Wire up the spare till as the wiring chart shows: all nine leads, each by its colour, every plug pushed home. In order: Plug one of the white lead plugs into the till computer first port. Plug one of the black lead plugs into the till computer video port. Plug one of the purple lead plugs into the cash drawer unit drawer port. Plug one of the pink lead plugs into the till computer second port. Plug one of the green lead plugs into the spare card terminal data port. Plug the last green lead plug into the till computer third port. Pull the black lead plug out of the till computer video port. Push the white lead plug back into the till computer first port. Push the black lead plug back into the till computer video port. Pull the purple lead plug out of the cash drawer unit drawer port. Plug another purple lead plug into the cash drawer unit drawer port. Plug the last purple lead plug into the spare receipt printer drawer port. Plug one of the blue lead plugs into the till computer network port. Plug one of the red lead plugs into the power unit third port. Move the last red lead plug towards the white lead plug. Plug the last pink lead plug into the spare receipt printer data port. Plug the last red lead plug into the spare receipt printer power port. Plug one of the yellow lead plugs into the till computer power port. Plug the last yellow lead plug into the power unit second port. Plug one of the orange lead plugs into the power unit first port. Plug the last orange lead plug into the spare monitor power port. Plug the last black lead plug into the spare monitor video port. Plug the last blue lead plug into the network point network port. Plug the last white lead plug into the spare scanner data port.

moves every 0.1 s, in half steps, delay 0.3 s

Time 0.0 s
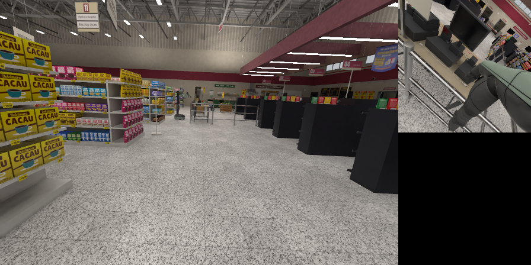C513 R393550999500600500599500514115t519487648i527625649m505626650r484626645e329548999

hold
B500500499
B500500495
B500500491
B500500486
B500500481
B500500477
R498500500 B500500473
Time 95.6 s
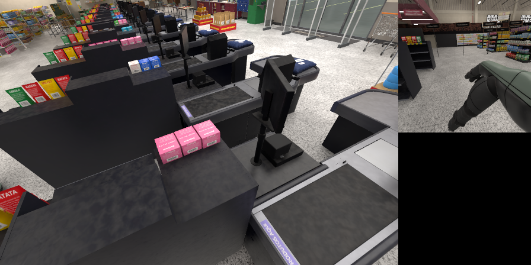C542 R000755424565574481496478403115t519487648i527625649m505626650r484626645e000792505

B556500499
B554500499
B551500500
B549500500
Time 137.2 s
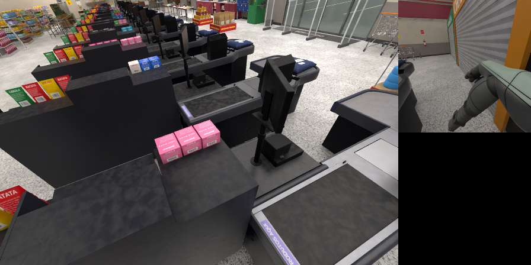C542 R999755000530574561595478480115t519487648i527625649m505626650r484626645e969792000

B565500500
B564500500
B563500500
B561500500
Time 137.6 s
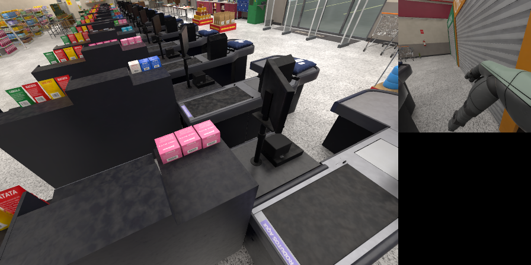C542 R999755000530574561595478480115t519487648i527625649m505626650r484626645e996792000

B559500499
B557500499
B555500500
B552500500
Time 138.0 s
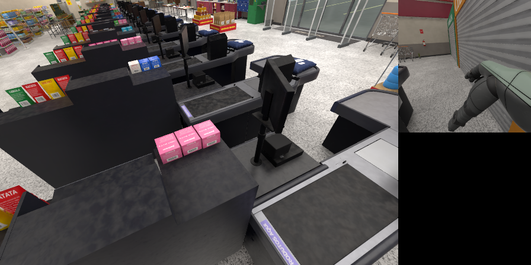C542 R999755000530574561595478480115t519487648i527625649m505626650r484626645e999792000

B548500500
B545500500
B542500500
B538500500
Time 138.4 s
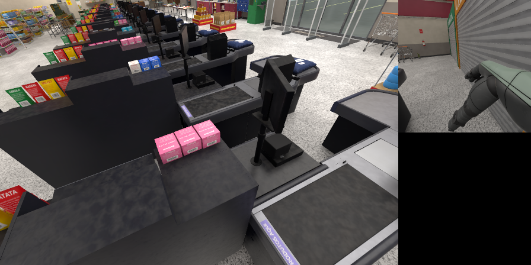C542 R999755000530574561595478480115t519487648i527625649m505626650r484626645e999792000

B533500500
B528500500
B524500500
B520500500
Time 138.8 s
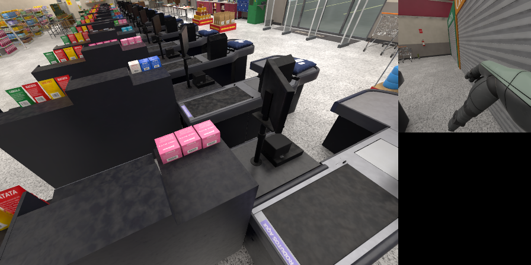C542 R999755000530574561595478480115t519487648i527625649m505626650r484626645e999792000

B515500500
B510500500
B506500500
B503500499
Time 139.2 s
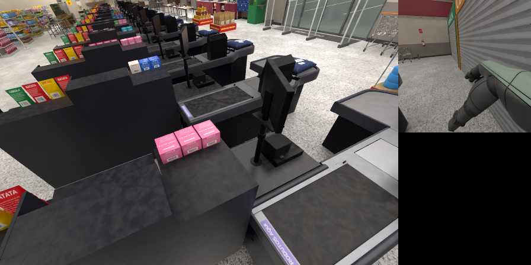C542 R999755000530574561595478480115t519487648i527625649m505626650r484626645e999792000

B504500499
B509500500
B515500500
B519500500
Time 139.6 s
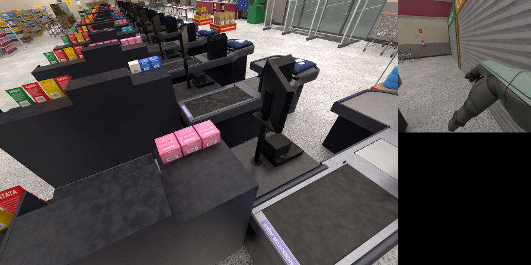C542 R999755000530574561595478480115t519487648i527625649m505626650r484626645e999792000

B524500500
B529500500
B533500500
B537500500
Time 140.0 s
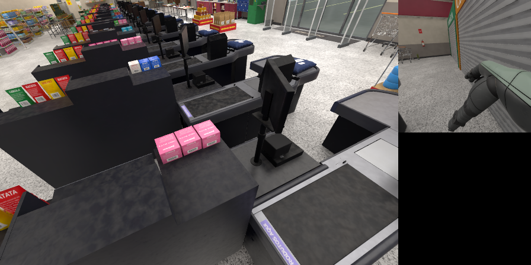C542 R999755000530574561595478480115t519487648i527625649m505626650r484626645e999792000

B542500499
B546500499
B549500500
B552500500
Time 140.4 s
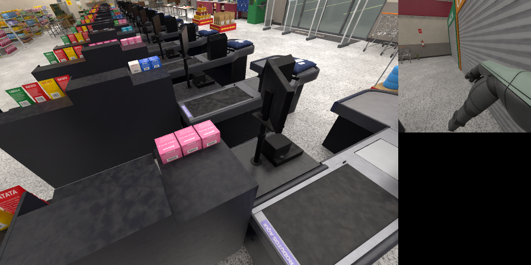C542 R999755000530574561595478479115t519487648i527625649m505626650r484626645e999792000

B555500499
B557500499
B559500499
B561500500
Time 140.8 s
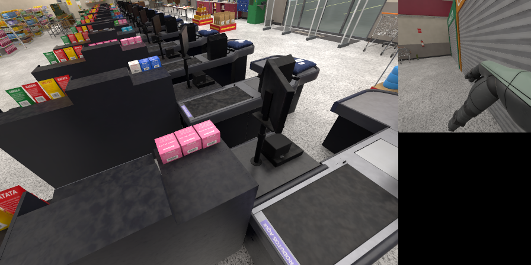C542 R999755000530574560595478479115t519487648i527625649m505626650r484626645e999792000

B563500500
B564500499
B565500499
B565500499
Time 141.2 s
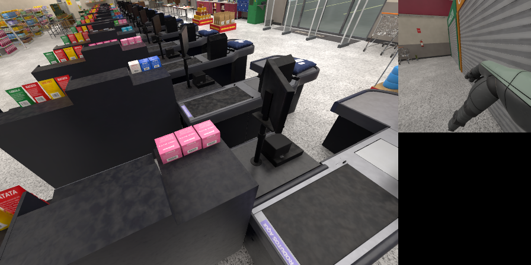C542 R999755000531574560595478479115t519487648i527625649m505626650r484626645e999792000

B565500499
B564500499
B563500500
B562500500
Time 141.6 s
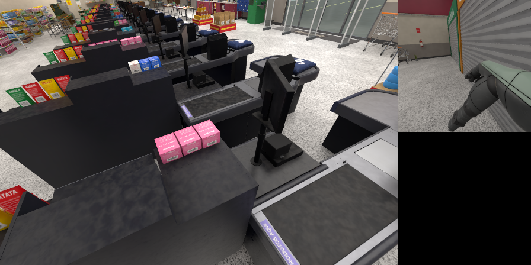C542 R999755000531574560595478479115t519487648i527625649m505626650r484626645e999792000

B561500499
B559500499
B556500499
B553500500
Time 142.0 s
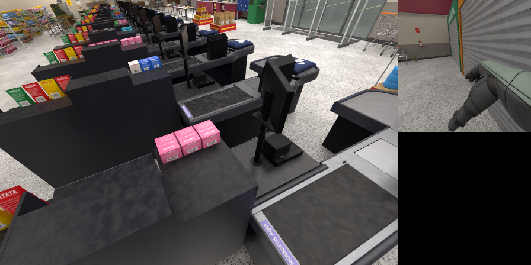C542 R999755000531574560595478479115t519487648i527625649m505626650r484626645e999792000

B550500500
B547500500
B544500499
B540500499
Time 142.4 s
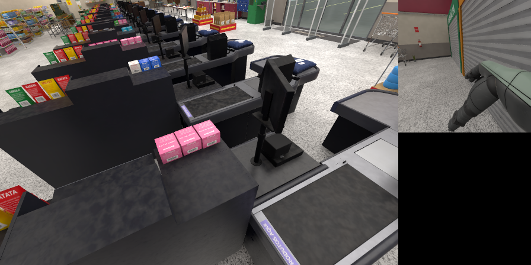C542 R999755000531574560595478479115t519487648i527625649m505626650r484626645e999792000

B535500500
B531500500
B527500500
B522500500
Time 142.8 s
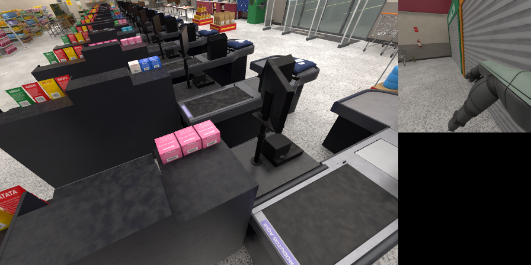C542 R999755000531574560595478479115t519487648i527625649m505626650r484626645e999792000

B517500500
B513500500
B508500500
hold
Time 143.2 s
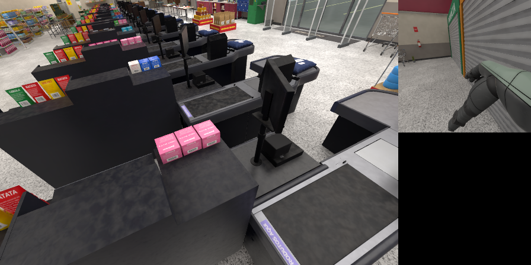C542 R999755000531574560595478479115t519487648i527625649m505626650r484626645e999792000

hold
hold
B505500504
B516500512
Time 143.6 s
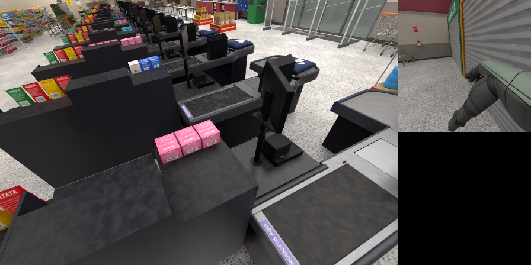C542 R999755000531574560595478479115t519487648i527625649m505626650r484626645e999792000

B530501523
B540501532
B545501535
R502502504 B544501534
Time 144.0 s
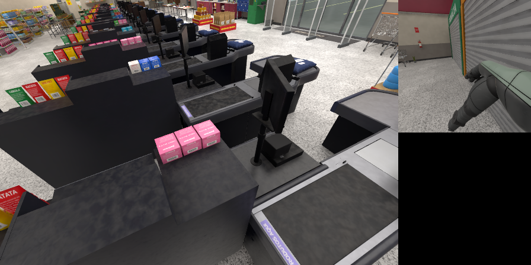C542 R999754000530573561595477480115t519487648i527625649m505626650r484626645e999792000

B537501530
B524501520
B511500508
R495494493 B506500499
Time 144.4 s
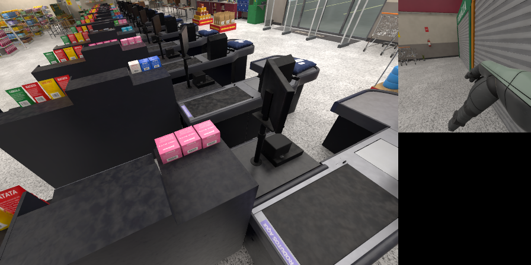C542 R999755017523574563597478490115t519487648i527625649m505626650r484626645e999792000

R495496493 B512500496
B521500495
B530500494
B538500492
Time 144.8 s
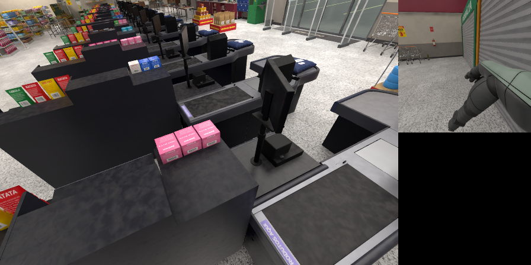C542 R999755025521574564597478493115t519487648i527625649m505626650r484626645e999792000

B544500490
B549500488
B554499487
B558499487
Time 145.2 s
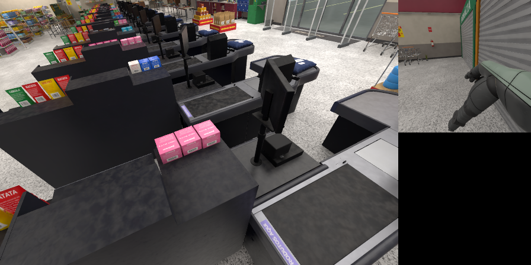C542 R999755030523574564597478492115t519487648i527625649m505626650r484626645e999792000

B559500488
B559500488
R498498499 B558499486
B557499487
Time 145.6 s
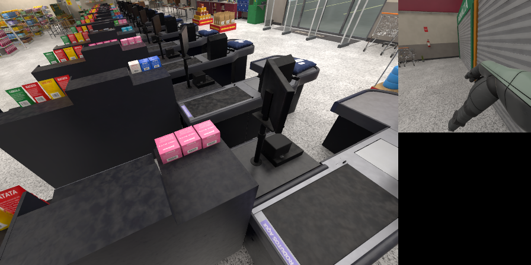C542 R999755036525574563597478488115t519487648i527625649m505626650r484626645e999792000

B553500490
B547500491
B541500490
B534500491
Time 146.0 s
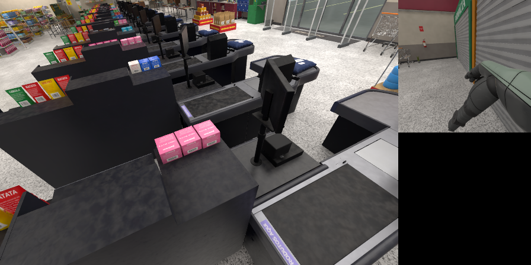C542 R999755044527574562596478484115t519487648i527625649m505626650r484626645e999792000

B526500493
B518500496
B509500499
B505500500
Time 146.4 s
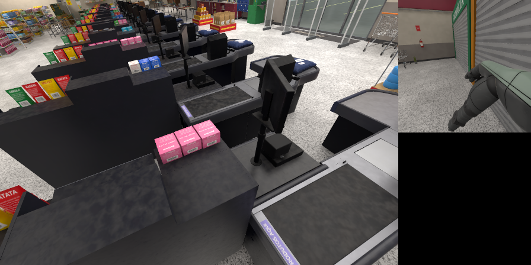C542 R999755049529574561596478482115t519487648i527625649m505626650r484626645e999792000

B508500501
B516500501
B525500501
B534500500
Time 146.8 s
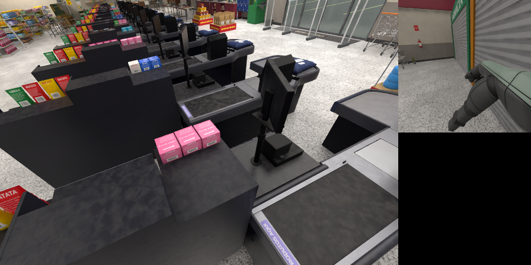C542 R999755050529574561596478481115t519487648i527625649m505626650r484626645e999792000

B541500499
B547500499
B551500500
B555500500
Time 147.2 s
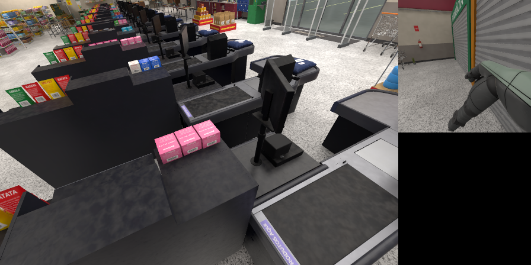C542 R999755054529574561596478481115t519487648i527625649m505626650r484626645e999792001

B558500500
B560500500
B560500500
B559500500
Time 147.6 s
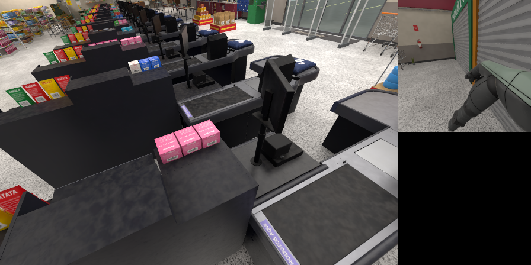C542 R999755064529574561596478481115t519487648i527625649m505626650r484626645e999792011

B557500500
B554500500
B549500500
B543500500
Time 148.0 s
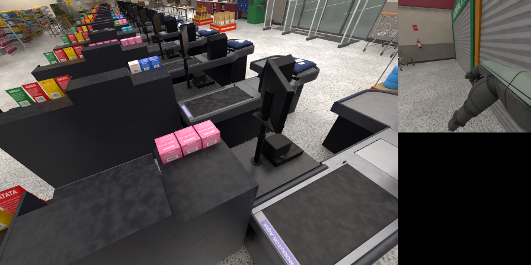C542 R999755075529574561596478481115t519487648i527625649m505626650r484626645e999792022

B536500500
B529500500
B522500500
B513500500
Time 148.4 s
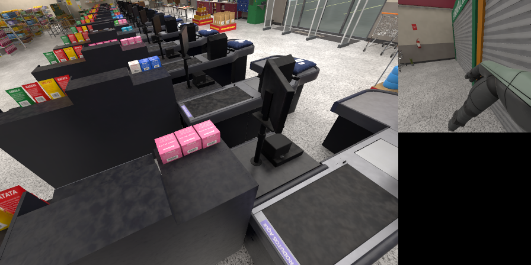C542 R999755084529574561596478481115t519487648i527625649m505626650r484626645e999792031

hold
B502500502
B505500505
B509500508
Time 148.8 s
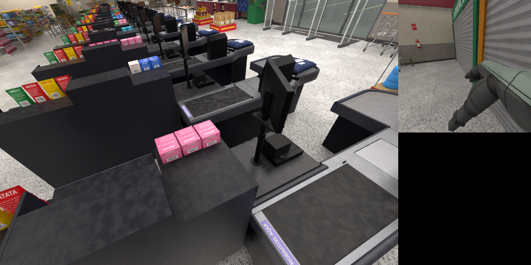C542 R999755089529574561596478481115t519487648i527625649m505626650r484626645e999792035

B513500511
B516500513
B519500516
B522500519
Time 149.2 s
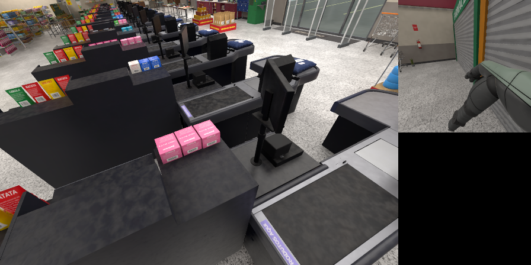C542 R999754091529573561596477482115t519487648i527625649m505626650r484626645e999792037

B526500521
B530500524
R502502504 B533501527
B535501529
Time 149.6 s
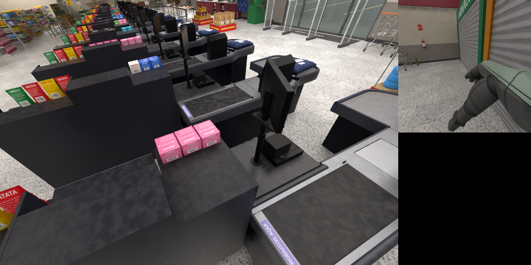C542 R999755100526574563597478487115t519487648i527625649m505626650r484626645e999792042

B538501530
B541501533
B544501536
B547501537
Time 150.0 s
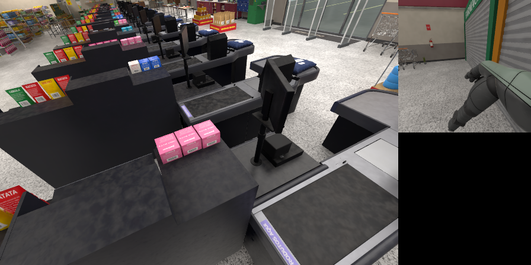C542 R999755118520574564597478495115t519487648i527625649m505626650r484626645e999792052

B550502540
B552502542
B553502542
B555502544
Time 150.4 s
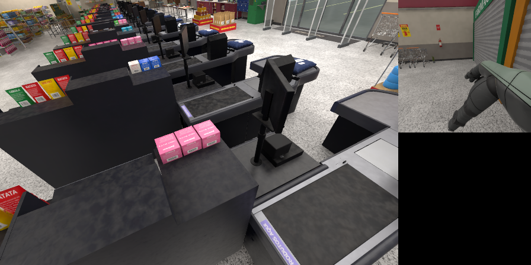C542 R999755141514574566597478505115t519487648i527625649m505626650r484626645e999792067

B557502546
B560503548
B561503550
B562503549
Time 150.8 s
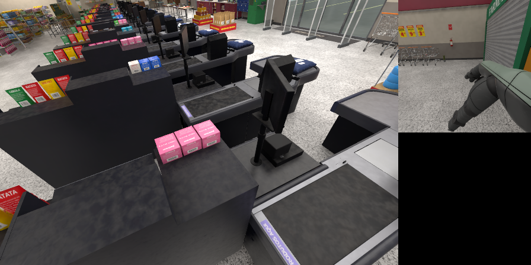C542 R999755171504574568596478518115t519487648i527625649m505626650r484626645e999792088

B563503549
B564503550
B565503552
B566503553
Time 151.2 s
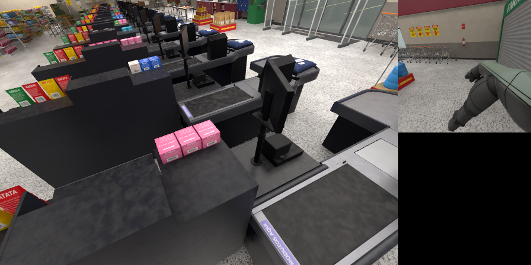C542 R999755206494574567592478533115t519487648i527625649m505626650r484626645e999792113

B566504553
B566504553
B566503551
B566503551
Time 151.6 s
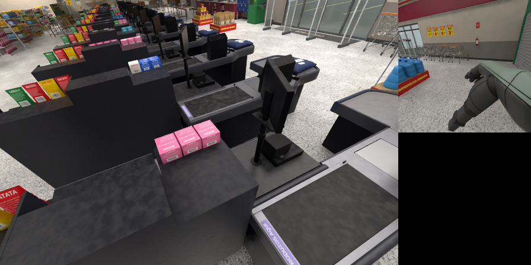C542 R999755241483574566585478547115t519487648i527625649m505626650r484626645e999792142

B566504553
B566504552
R497500500 B565503550
B563503549
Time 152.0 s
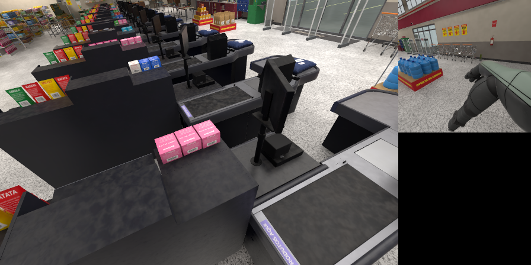C542 R999755276472574562576478561115t519487648i527625649m505626650r484626645e999792172

B562503550
B562503549
B560503547
B558503546
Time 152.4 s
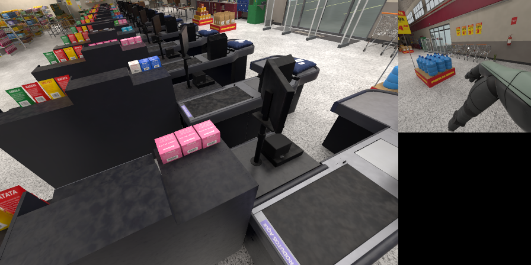C542 R999755308463574556565478572115t519487648i527625649m505626650r484626645e999792202

B557503545
B555503543
B552503541
B550502538
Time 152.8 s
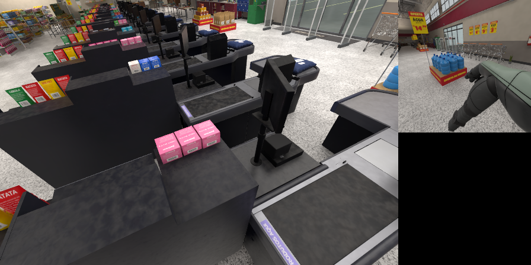C542 R999755334455574550554478581115t519487648i527625649m505626650r484626645e999792229

B548502536
B545502536
B543502533
B540502530
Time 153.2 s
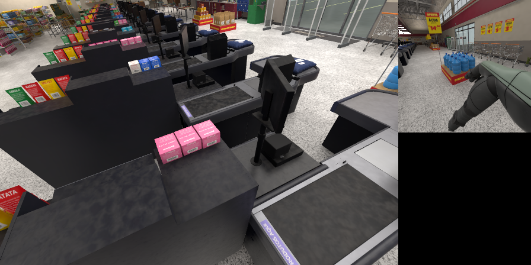C542 R999755354448574544542478588115t519487648i527625649m505626650r484626645e999792252

B537502528
B534501525
R501498498 B531501521
B527501520
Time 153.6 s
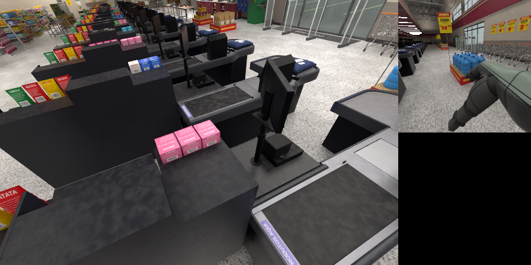C542 R999755368444574538532478592115t519487648i527625649m505626650r484626645e999792270

B524501517
R501500498 B521501514
B518501512
B514501509
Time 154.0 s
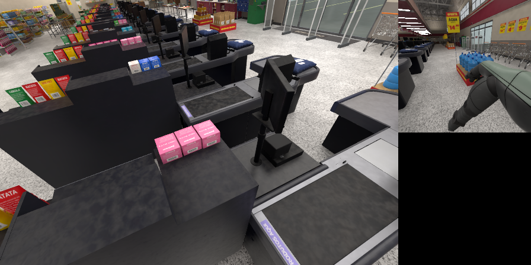C542 R999755377441574533525478594115t519487648i527625649m505626650r484626645e999792283

R501498498 B510501507
B507501505
B504500504
B504501502
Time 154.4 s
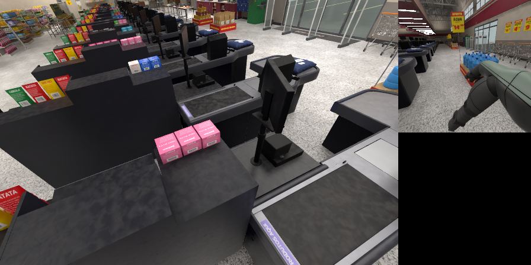C542 R999755382440574530521478595115t519487648i527625649m505626650r484626645e999792289

B512501502
B524501501
B535500496
B544500493
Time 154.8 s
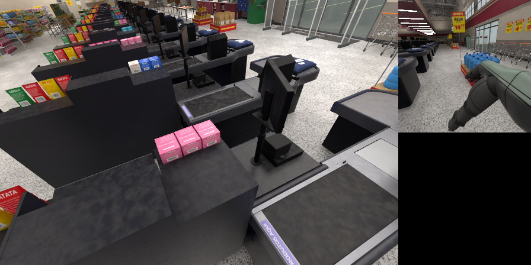C542 R999755383439574530520478595115t519487648i527625649m505626650r484626645e999792292

B550500494
B553499494
B552499493
B548499495
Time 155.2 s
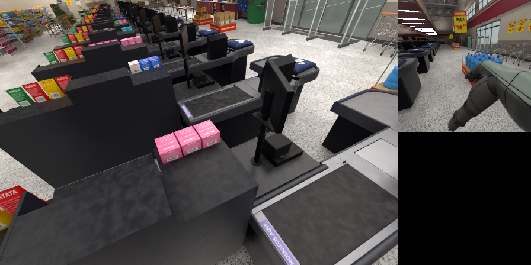C542 R999755395439574529519478596115t519487648i527625649m505626650r484626645e999792305

B542499497
B532499497
B520499498
B508499499
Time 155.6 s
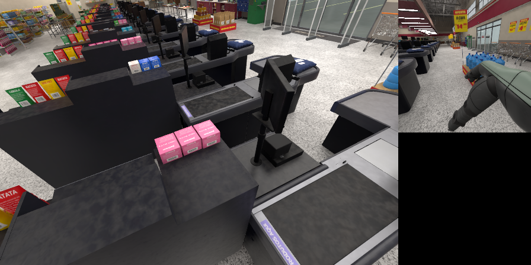C542 R999755417439574529519478596115t519487648i527625649m505626650r484626645e999792326

hold
hold
hold
hold
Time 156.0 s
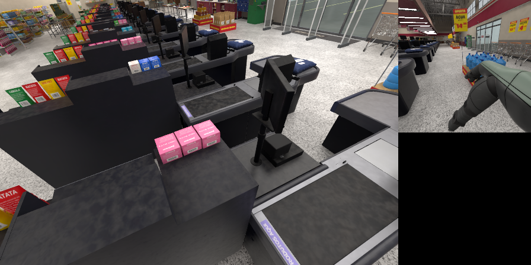C542 R999755427439574530520478596115t519487648i527625649m505626650r484626645e999792335

hold
hold
hold
hold
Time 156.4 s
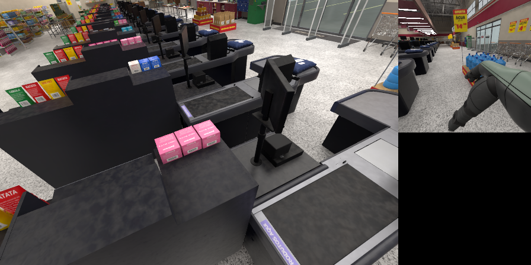C542 R999755426439574530520478595115t519487648i527625649m505626650r484626645e999792334

hold
B500500500
B502500500
B504500500
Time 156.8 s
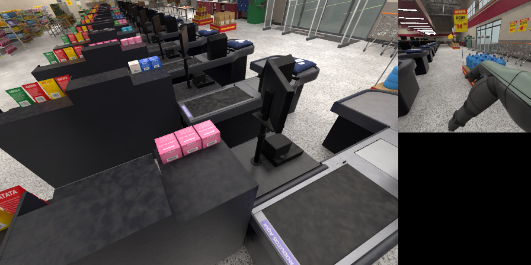C542 R999755425439574530520478595115t519487648i527625649m505626650r484626645e999792334

B507500500
B510500500
B513500501
B516500501
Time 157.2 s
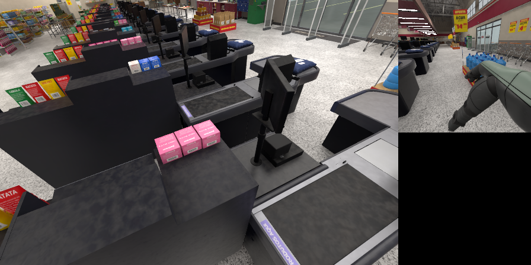C542 R999755426439574530520478595115t519487648i527625649m505626650r484626645e999792335

B519500501
B521500501
B524500501
B527500501
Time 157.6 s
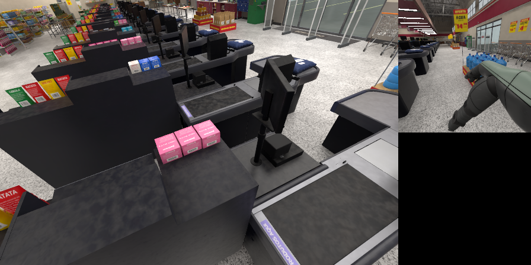C542 R999755431439574530520478595115t519487648i527625649m505626650r484626645e999792340

B530500501
B532500501
B534500501
B537500501
